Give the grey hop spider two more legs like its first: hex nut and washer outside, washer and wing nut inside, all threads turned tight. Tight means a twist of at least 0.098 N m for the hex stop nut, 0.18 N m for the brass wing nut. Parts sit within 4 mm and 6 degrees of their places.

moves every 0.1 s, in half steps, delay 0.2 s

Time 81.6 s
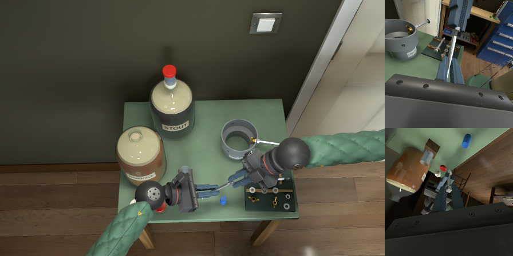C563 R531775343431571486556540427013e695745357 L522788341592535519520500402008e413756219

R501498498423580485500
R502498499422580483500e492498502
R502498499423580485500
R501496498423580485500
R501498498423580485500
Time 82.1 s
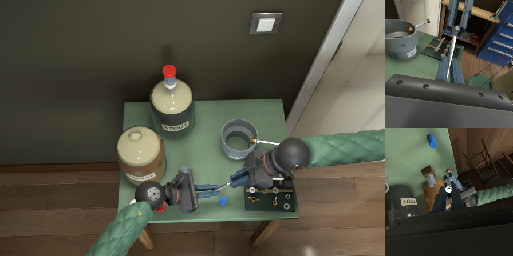C563 R531775343431571486489471405013e695744357 L522788341592534519520500402008e413756219

R501498498423580485500e494500502
R502498499423580485500
R502498499423580485500
R502498499423580485500
R501498498423580485500
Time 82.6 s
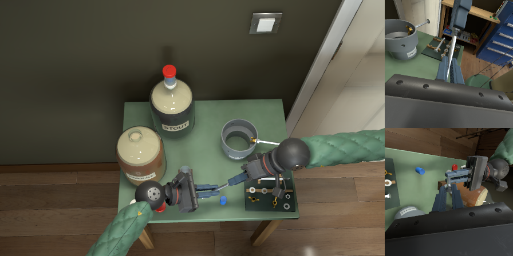C563 R531775343431571487433430474013e695743357 L522788341592535519520500402008e413756219

R501498498420582484500e494500502
R501498498423580485500
R501498498425578485500
R501498498431572487500
R502496499445558489500e494498502
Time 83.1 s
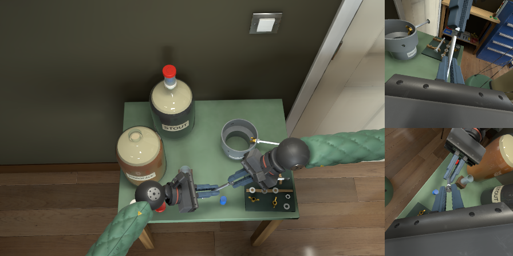C563 R531775343431571486441456567013e695742357 L522788341592535519520500402008e413756219

R502496499467534493500
hold
hold
hold
R501498498524476505510
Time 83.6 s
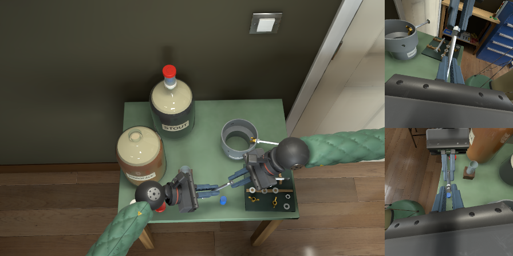C563 R531775343431571486466486593013e695741357 L522788341592534519520500402008e413756219

R501498498549450511509
R502498499567432514500
R502498499575424515500
R501498498578420517500e496504501
R503498497578420517500
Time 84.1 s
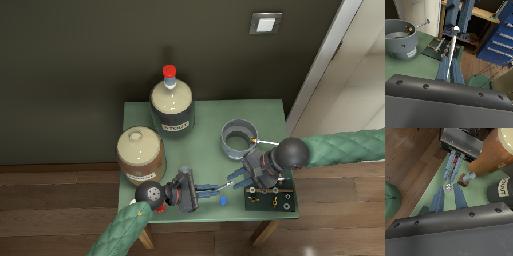C563 R531775343431571486439454564022e695742357 L522788341592534519520500402008e413756219

R504496499580420516500
R504496499577422515500
R501496498580420516500
R501498498580418516500
R501498498577420515500e496510501
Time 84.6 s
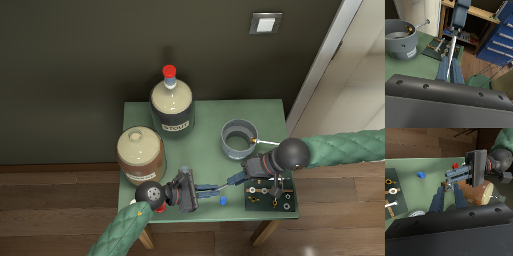C563 R531775343431571487435431469022e695743357 L522788341592534519520500402008e413756219

R502496499577420515500
R501496498578420517500
R503498497578420517500e492508500
R504498499578420517500
R502496499580420516500
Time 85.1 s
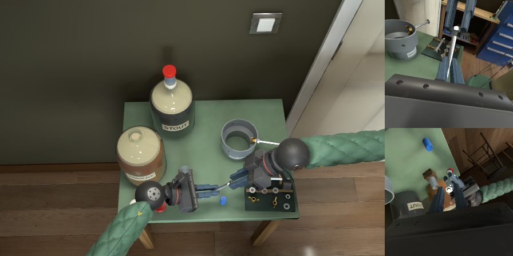C563 R531775343431571486493474404022e695744357 L522788341592534519520500402008e413756219

R501498498580420516500
R501496498579420514500
R503496497577420515500e490504501
R503496497577420515500
R504498499578420517500
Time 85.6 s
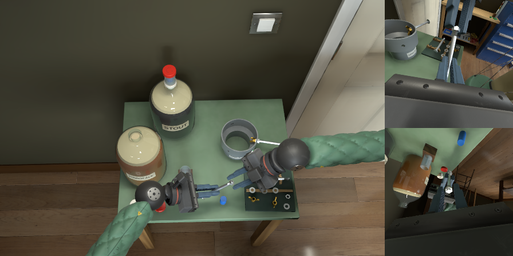C563 R531775343431571487557543430022e695745357 L522788341592534519520500402008e413756219

R502498499578420517500
R502498499577420515500e494508502
R501498498577420515500
R501496498577422515500
R501496498578420517500e496506501
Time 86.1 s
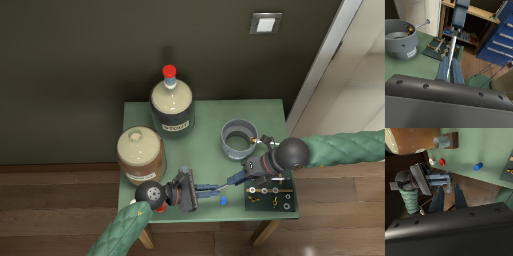C563 R531775343431571486567570524022e695746357 L522788341592534519520500402008e413756219

R503498497573426514500
R504498499564436512478
R501496498522478504500
R501496498476526495500
R502498499442560488500
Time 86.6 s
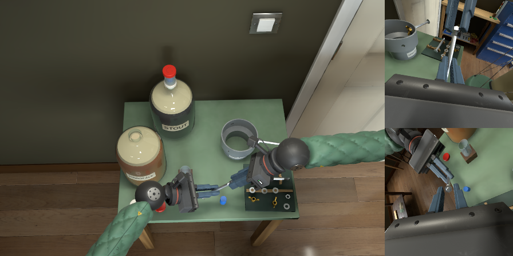C563 R531775343431571486522539590014e695746357 L522788341592534519520500402008e413756219

R502498499427574486500e496504501
R502498499423580487500
R502496499423580485500
R502496499423580485500e496502501
R502498499423580485500
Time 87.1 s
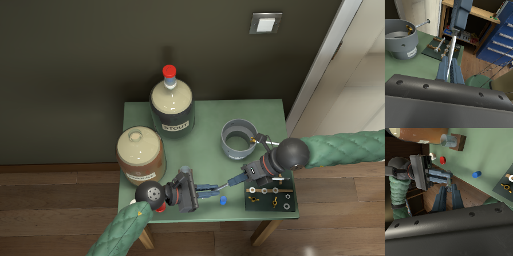C563 R531775343431571486565570530013e695746357 L522788341592535519520500402008e413756219

R502498499423580485500
R502498499421582486500
R502498499423582485500e496500501
R504498499425580485500
R502496499422580483500
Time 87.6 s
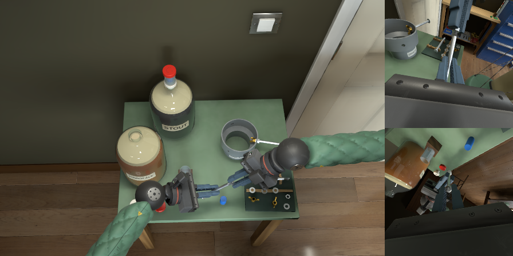C563 R531775343430570486560547436013e695746357 L522788341592535519520500402008e413756219

R502498499422580483500
R502498499420582484500e494498502
R504498499423582485500
R503498497425580485500
R503498497422582483500
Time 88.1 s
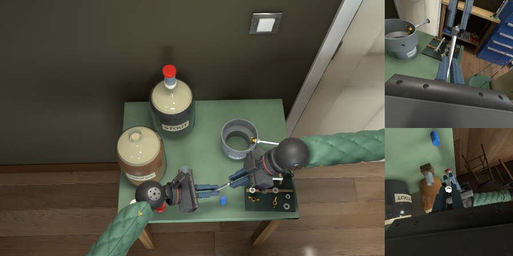C563 R531775343431571486499479402013e695744357 L522788341592535519520500402008e413756219

R502498499423580485500
R502498499423580485500
R504498499422582483500e494498502
R503498497422582483500
R501498498422582483500
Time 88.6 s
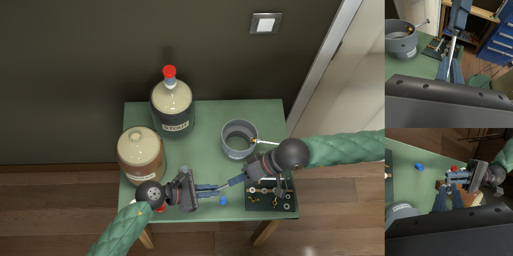C563 R531775343431571486438432461013e695744357 L522788341592535519520500402008e413756219

R501498498420580484500
R501498498423580485500e494498502
R503498497422580483500
R503496497427576484500
R501498498433570486500
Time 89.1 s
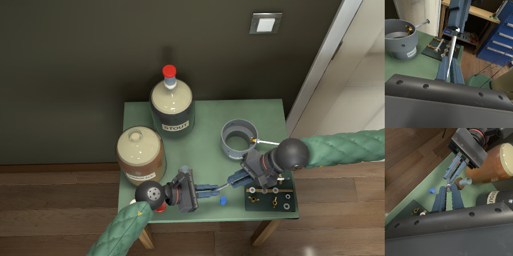C563 R531775343431571487436449558013e695743357 L522788341592534518520500402008e413756219

R502498499454548491500
R502498499478522496500
hold
hold
R501496498524476505510
